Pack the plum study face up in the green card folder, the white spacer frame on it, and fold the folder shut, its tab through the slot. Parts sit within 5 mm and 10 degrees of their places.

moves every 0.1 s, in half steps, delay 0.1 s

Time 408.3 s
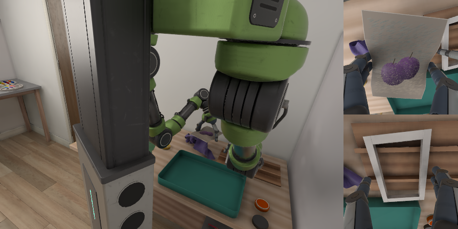C524 R604649457500600500592500461126t500425646i512574647m488574647e571599379 L561634483503600502570499429115t500567646i512434647m488434647e491614439

Lm500499500
R498504498
Lt500499500
Lt500497500i500502500m500502500
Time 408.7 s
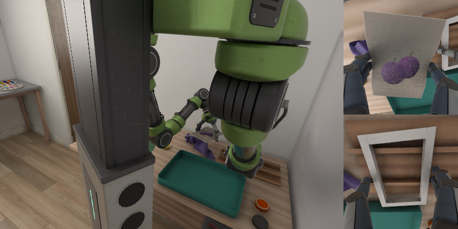C524 R604652457500600500592500461126t500425646i512574647m488574647e571599378 L561634483503600502570499429117t500568646i512433647m488433647e491614439

Lt500496501i500503501
hold
Lt500500501i500501500
R500498496500498500500t500505500i500495500m500495500 Lt500501500i500499500m500499500
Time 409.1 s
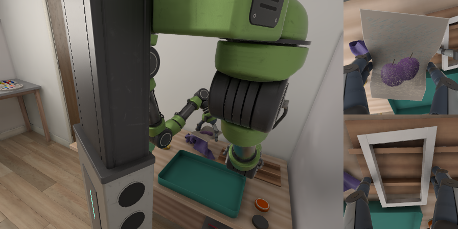C524 R604652457500600500592500461126t500425646i512574647m488574647e571599378 L561634483503600502570499429112t500565646i512435647m488435647e491614439

Lt500502500
Rt500505500
Rt500504500i500496500m500496500
Rt500501500i500499500m500499500 Lt500499500i500501500m500501500
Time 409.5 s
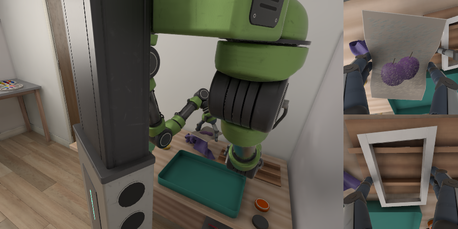C524 R604652457500600500592500461122t500430646i512569647m488569647e571599378 L561634483503600502570499429115t500566646i512434647m488434647e491614439

R498498498t500505501i500496501m500496501 Lt500496501i500503501m500503501
R498490498t500508503i500494502m500494502 Lt500495501i500504501m500504501
R498474498t500509503i500493502 Lm500503500
R500456498t500509502m500493501 Lt500499500i500501500m500501500
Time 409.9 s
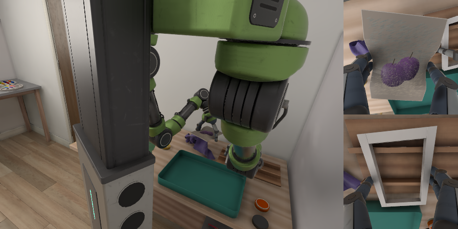C524 R604652457500600500592500462118t500432646i512567647m488567647e571599378 L561634483503600502570499429111t500564647i512436648m488436648e491614439

R502438496500502500500i500493501 Lt500502499i500499499m500498499
R515430489500510500500 L509498491t500503499i500498499
R532430476500522500500m500493502 L529498482t500503499i500498499
R551442462500534500500 L556498468500502502500m500498500
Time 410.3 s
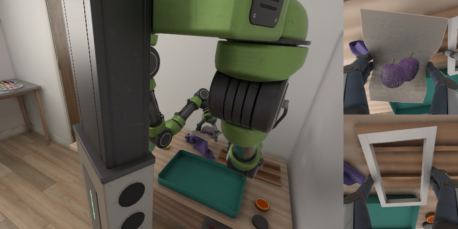C524 R604644456500600500592500460116t500433646i512567647m488566647e571599378 L561634482503600502570499429111t500564647i512436647m488436647e491614439

R565458451500544500500 L585498454i500499500
R570472449500548500500 L598498445498504504500t500501500i500499500
R569480451500546500500 L598498445
R555484460500538500500 L579498456498504502500t500501500
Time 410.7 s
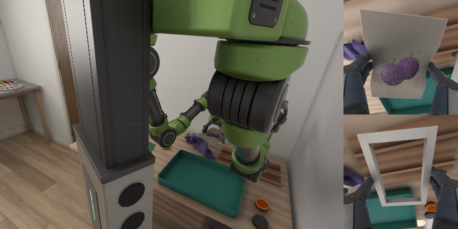C524 R613636450500600500581500442116t500433646i512567647m488567647e574600374 L572634477501600501570500428115t500566646i512434647m488434647e497613439

R538488471500526500500 L554498468
R523492480498516498500 L531498482
R511496489498510498500 L515500489
R506496494
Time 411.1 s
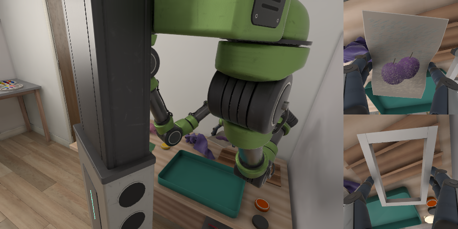C524 R621634445500600500570500429116t500433646i512567647m488567647e576601371 L583634471500600501568500427116t500567646i512434647m488434647e503610439

hold
hold
hold
hold
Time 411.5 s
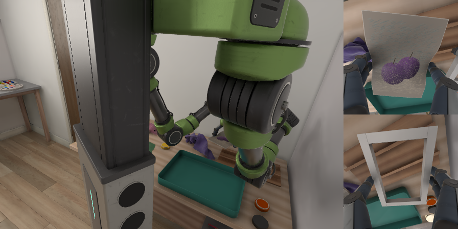C524 R622634444500600499568499427116t500433646i512567647m488567647e576601371 L584634470500600501568500427116t500567646i512434647m488434647e504610439

B499501500
B495505501
B489510503
L496496498500500500500 B483516504
R492496501 B477521505
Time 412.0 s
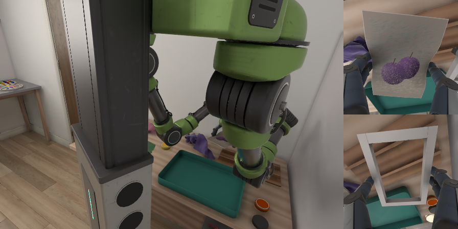C524 R620634445500600499569500427116t500433646i512567647m488567647e573601371 L582635471500600501569500427116t500567646i512434647m488434647e501610440

L494496500 B471527506
B466531508
B462536509
B458539510
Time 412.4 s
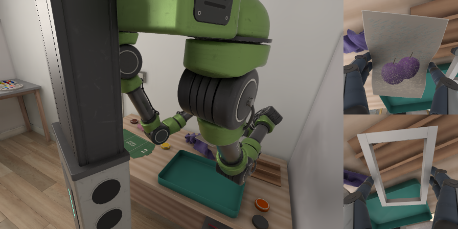C524 R602634448500600499570500428116t500433646i512567647m488567647e558601374 L564634473500600501570500428116t500567646i512434647m488434647e484610441

B454543510
B451545511
B448547512
B446549512
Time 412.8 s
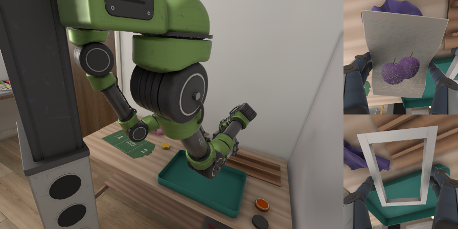C524 R575634454500600499572499431116t500433646i512567647m488567647e532601378 L536634478500600501572500430116t500567646i512434647m488434647e457610443

Rt500507502i500492502 B445550512
B445551512
B445551513
B445550513
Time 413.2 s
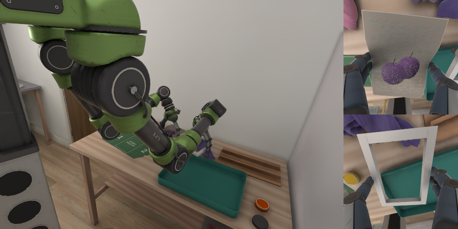C524 R541634459500600499574499433116t500433646i512566647m488566647e501601382 L501634482500600501574500433116t500567646i512434647m488434647e424610444

B447548512
B449547511
B452545511
B455541511
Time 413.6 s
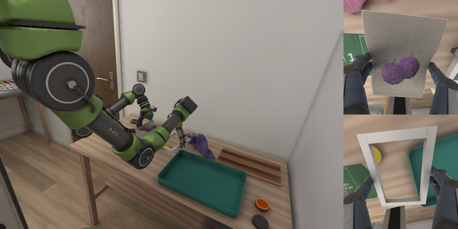C524 R507634463500600499577499436116t500433646i512566647m488566647e470601385 L466634485500600501577500436116t500567646i512434647m488434647e391610445

B459537510
B464533508
B469529507
B474524506
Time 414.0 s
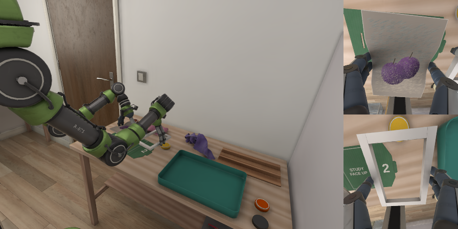C524 R478634466501600499579499438116t500433646i512566647m488566647e442601387 L437634486500600500579500438116t500567646i512434647m488434647e361610444

B479520505
B485514503
B491508502
hold
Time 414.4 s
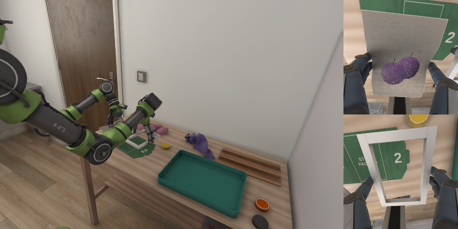C524 R467634467501600499579499439116t500433646i512566647m488566647e434601387 L425634487500600500579500439116t500567646i512434647m488434647e352610443

R504500496502500502500
hold
R498498498
hold
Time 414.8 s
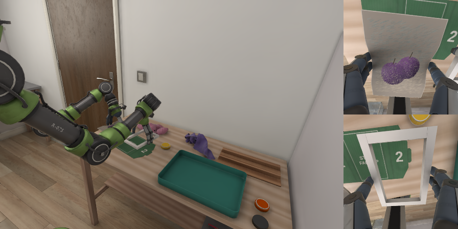C524 R466634467500600500579500439116t500433646i512566647m488566647e433601387 L425634487500600501579500439116t500567646i512434647m488434647e350610443

hold
hold
hold
hold
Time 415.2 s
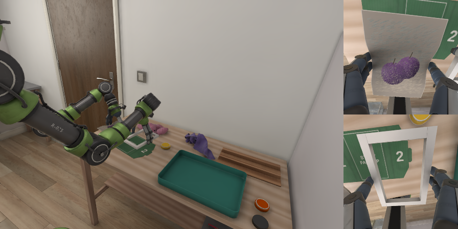C524 R465634467500600500579500439116t500433646i512566647m488566647e432601387 L424634486500600501579500439116t500567646i512434647m488434647e350610443

R500498498
hold
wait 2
R515498491 L510508501
R531498482 L524518502
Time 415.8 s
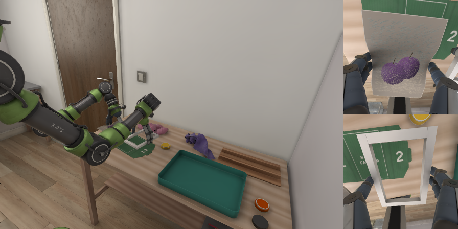C524 R466634467500600500579500439116t500433646i512566647m488566647e432601387 L424634486500600501579500439116t500567646i512434647m488434647e350610443

R546498474 L544534505
R550498472 L563548507500498500500
R540498475 L575560510
R529498482 L581564512
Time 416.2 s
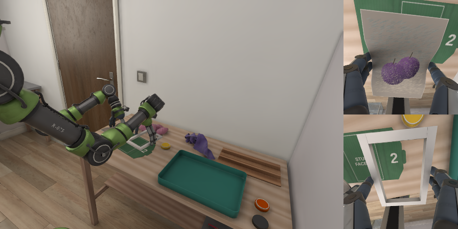C524 R472634464500600500579500439116t500433646i512566647m488566647e435601386 L430639487500600500579500439116t500567646i512434647m488434647e353609444

R515498489 L579566510
R508498493 L571566509
L551562506
L530554504502498498500
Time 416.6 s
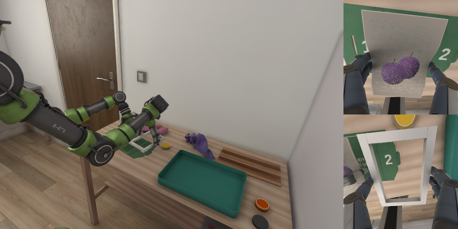C524 R476634462500600500579500439116t500433646i512566647m488566647e437600385 L444651490499600500580501440116t500567646i512434647m488434647e362603448

L512540501
L504526500
L500514500
L498508498
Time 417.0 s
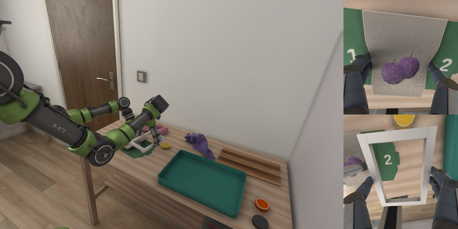C524 R476634461500600500579500439116t500433646i512566647m488566647e437600385 L447657490500600501580500440116t500567646i512434647m488434647e363603448

hold
hold
hold
hold
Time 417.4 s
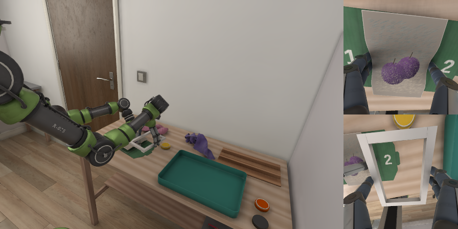C524 R476634461500600500579500439116t500433646i512566647m488566647e437600385 L447658490500600501580500441116t500567646i512434647m488434647e363603448

Li500499500m500499500
Lt500502500i500498500m500497500
Lt500505500i500495500m500495500
Li500495500m500494500
Lt500505500i500495500m500495500
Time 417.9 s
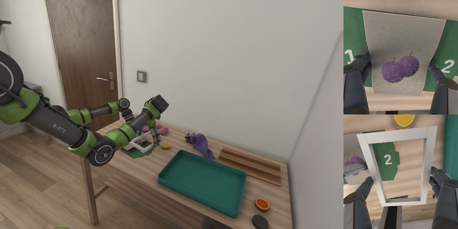C524 R476634461500600500579500439116t500433646i512566647m488566647e437600385 L447658490500600501580500441121t500569646i512431647m488431647e363603448

Lt500504500i500497500
hold
hold
hold
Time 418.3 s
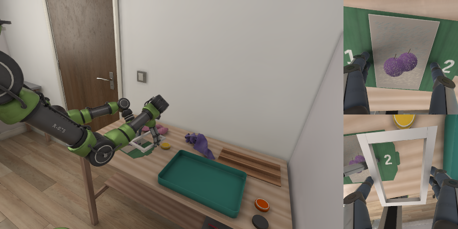C524 R476634461500600500579500439116t500433646i512566647m488566647e437600385 L447658490500600501580500441126t500575646i512426647m488426647e363603448

L496466502t500491500i500508500m500509500
R496500500 L488438507t500488500i500512500m500512500
R487504511 L462424527i500511499m500511499
R472510526 L429436549t500491499i500510499m500510499
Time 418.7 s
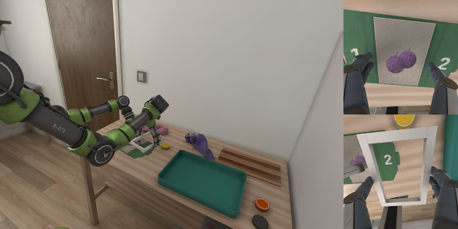C524 R475634462500600500579500439116t500433646i512566647m488566647e437600385 L445651491500600501580500440110t500565646i512437647m488437647e362603448

R449520548 L403458569t500490500i500511500m500511500
R429526566 L388476583t500489499i500512500m500512500
R416534581 L380488587t500489500i500513500m500512500
R410536587 L382490585t500489500i500512497m500512497
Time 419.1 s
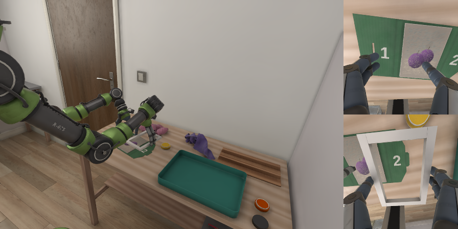C524 R466638471500600500579500439116t500433646i512566647m488566647e433599389 L429646503501600501580500441085t500553646i512450646m488450647e355605452

R408538587 L395492576t500488494i500512491m500512492
R412536581 L414494561500502502500t500489491i500514485m500513487
R425530568 L439496543t500487485i500512487m500512487
R442522553 L460496527t500488488i500504493m500509491
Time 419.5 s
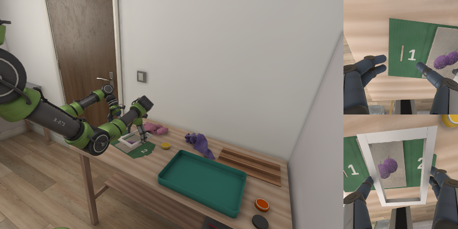C524 R454644483500600500579500439116t500433646i512566647m488566647e429597395 L415645514500600501580500440057t500540639i512466636m488465637e350605455

R461514535 L479496514t500495493i500503497m500503496
R476508522 L488496505t500497497i500503499m500502499
R487504511 L496498500500500500500t500500499i500501499m500502499
Lt500497498i500502499m500504499
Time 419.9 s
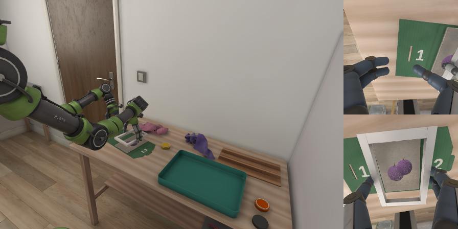C524 R447646490500600500579500439116t500433646i512566647m488566647e427595399 L411645516500600500580500440044t500532630i512471631m488471631e349605457

R496498500 L500498498t500498500i500501500m500501500
Lt500498500i500502500m500501500
Lt500496499i500504499m500502499
Lt500499500i500501500m500499500
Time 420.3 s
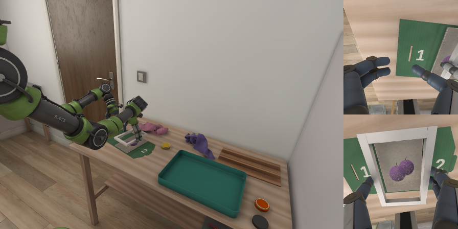C524 R447647490500600500579500439116t500433646i512566647m488566647e426594399 L411645516500600500580500440040t500529629i512472630m488473631e349605457

Li500499500
hold
R500508498
R502526498 Lt500501500
R502542496
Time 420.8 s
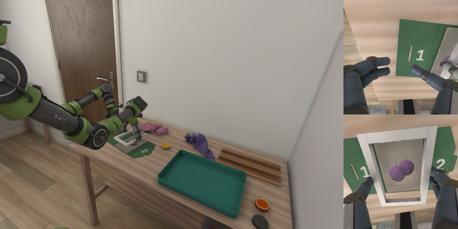C524 R447647490500600500579500439116t500433646i512566647m488566647e426594399 L411645516500600500580500440039t500528629i512472630m488472630e349605457

R502552496
R502548496
R500538498
R500522498
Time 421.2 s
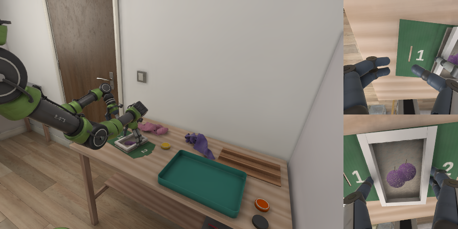C524 R447656490500600500579500439116t500433646i512566647m488566647e427594400 L411645516500600500580500440040t500529629i512472630m488472630e349605457

R500512498
hold
hold
Ri500491502m500495501
hold
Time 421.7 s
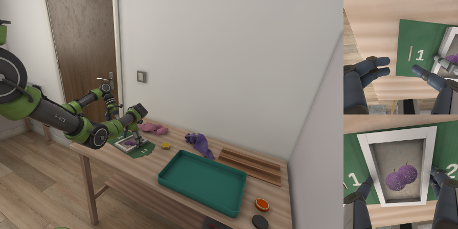C524 R447657490500600500579500439117t500433646i512566647m488566647e427594400 L411645516500600500580500440040t500529629i512472630m488472630e349605457

hold
Rt500507501i500492502
Rt500503501i500497502m500498501
Rt500499501i500501501m500502501
Rt500495501i500502501m500506500
Rt500496501i500504500m500506500
Rt500495499i500506499m500505499
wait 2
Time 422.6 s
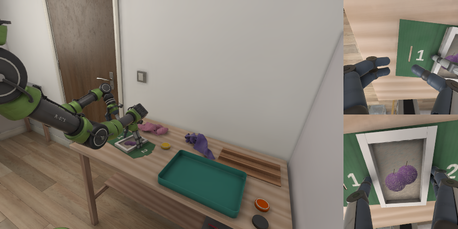C524 R447658490500600500579500439126t500427647i512571648m488573647e427594400 L411645517500600500580500440040t500529629i512472630m488472630e349605457

hold
R498482498
R500468498
R500452498
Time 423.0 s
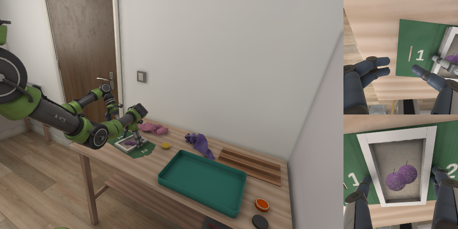C524 R447657490500600500579500439126t500425645i512573647m488574647e427594400 L411645516500600500580500440040t500529629i512472630m488472630e349605457

R500450496
R500460498
hold
hold
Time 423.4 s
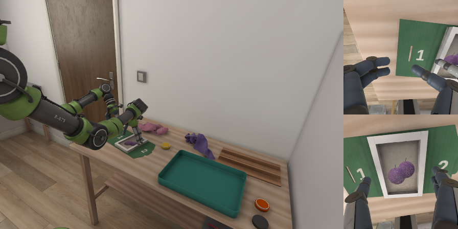C524 R447650490500600500579500439126t500425645i512573647m488574647e426595399 L411645516500600500580500440040t500529629i512472630m488472630e349605457

hold
hold
R502498494t500504500i500496500m500496500
R505498492t500512500i500489500m500488500
R509498489t500512500i500489500
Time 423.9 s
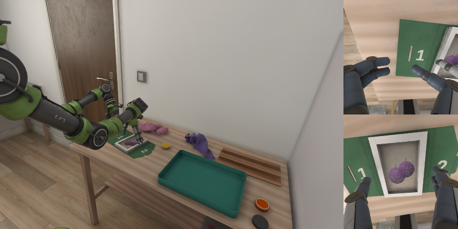C524 R447649490500600500579500439126t500426646i512573647m488573647e427594399 L411645516500600500580500440040t500529629i512472630m488472630e349605457

R511500489t500511500i500490500m500489500
R511500489t500511500i500490500m500489500
R511500489t500511500i500490500m500489500
R511500487t500511500i500490500m500489500
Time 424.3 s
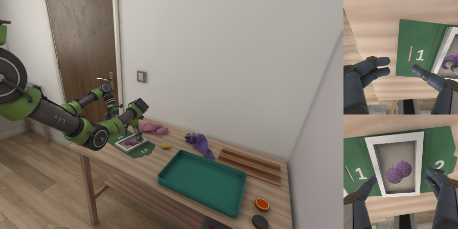C524 R449649489500600500579500439101t500440646i512559647m488558647e427595399 L411645516500600500580500440040t500529629i512472630m488472630e349605457

R513500487502500502500t500511499i500490499m500489499
R517500485t500511495i500490497m500489495
R519498483t500512490i500489493m500488490
R521498480t500513485i500487487m500487485
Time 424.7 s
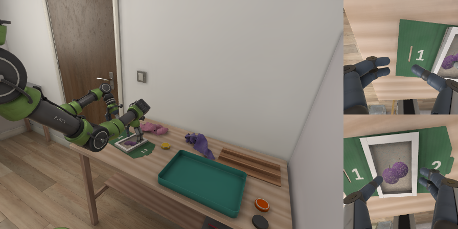C524 R451650487499600501579501439070t500456643i512545645m488542644e428596397 L411645516500600500580500440040t500529629i512472630m488472630e349605457

R521500480t500512488i500488486m500489488
R521500480500500502500t500511493i500489490m500490493
R521500482t500509497i500490495m500491497
R521500482502500502500t500503498i500498498m500497499
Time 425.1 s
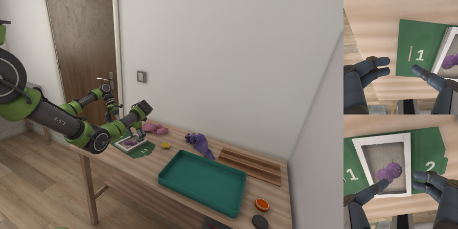C524 R455650484498600501579502439041t500471630i512530631m488528631e430596395 L411645516500600500580500440040t500529629i512472630m488472630e349605457

R523500482t500510495i500492497m500492497
R523500480t500501500i500499500m500499500
R523500480t500508498i500494499m500494499
R521500480500500502500t500498503i500499502m500501502
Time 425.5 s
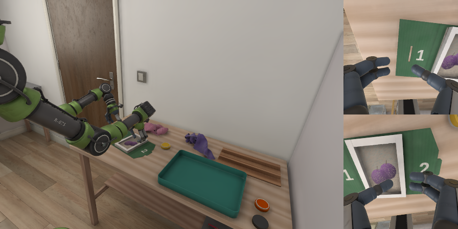C524 R458650482498600502579503439029t500477628i512524629m488523629e431597394 L411645516500600500580500440040t500529629i512472630m488472630e349605457

R521500480t500503500i500498500m500498500 L500502498
R521500480502500502500t500496502i500501501m500502501 L502516496498500498500
R519500483 L506536494496500494500
R517500485t500497501 L507558491493500490500
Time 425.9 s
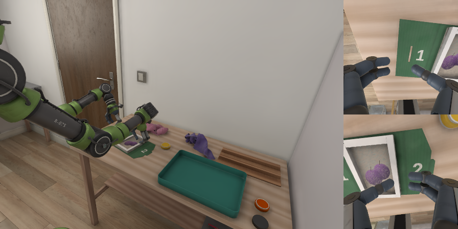C524 R462650479497600502579504439027t500478629i512522630m488522630e432598392 L412646516501600500580500440040t500529629i512472630m488472630e349605457

R517500485 L509572491493500490500
R517500487 L506572494495500492500
R515500487500498502500 L504564496
R515498487 L502548496
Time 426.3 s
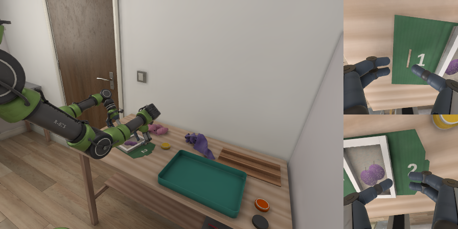C524 R464651477497600503579504439030t500476630i512523630m488523630e434598391 L413657515505600496580494440040t500529629i512472630m488472630e348606456

R513500487 L500534498
R509510489 L500520498
R506522494 L500512498500500500500
R502534496
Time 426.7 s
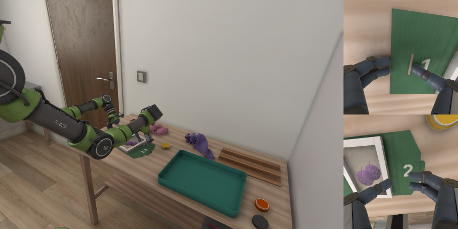C524 R466651475496600503580505440030t500476630i512523630m488523630e434598391 L413663515506600496580493440040t500529629i512472630m488472630e348606456

R500538498 Li500500501
R500542498
R500540498 Lt500500501
R500536498 Lm500499501
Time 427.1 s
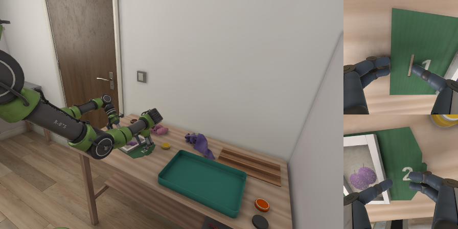C524 R467657475496600503580505440030t500476630i512523630m488523630e435597391 L413663515506600496580493440040t500529629i512472630m488472630e348606456

R498530498
R498522498
R498516500 Li500500501m500499501
R498512498
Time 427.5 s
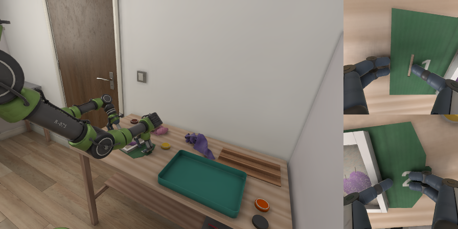C524 R467662475496600503580505440030t500476629i512523630m488523630e435597391 L414663515506600496580493440040t500529629i512472630m488472630e348606456

Ri500500501
hold
Lm500499501
hold
Ri500500502m500500502 Lm500499502
L500504496t500501501
L504502494
L505502490i500500501
